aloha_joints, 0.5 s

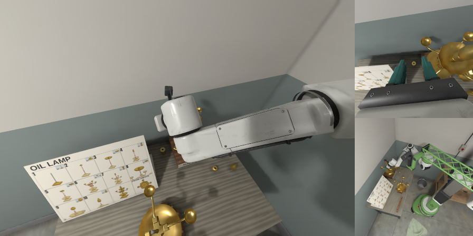R joints 20 97 -114 123 40 -59 -90, 817 311 327, 52 34 -78, 56 -83 0, 42. Torso joints 529. Base. Head 10 47. Camera 521 209 689, 67 12 -73, 18 -98 0
[0.347, 1.691, -1.985, 2.144, 0.698, -1.031, -1.577, 0.45, 0.529, 0.000, 0.000, 0.000, 0.182, 0.825]

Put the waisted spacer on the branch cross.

[0.287, 1.559, -2.056, 2.070, 0.511, -1.051, -1.521, 0.45, 0.529, 0.000, 0.000, 0.000, 0.182, 0.825]
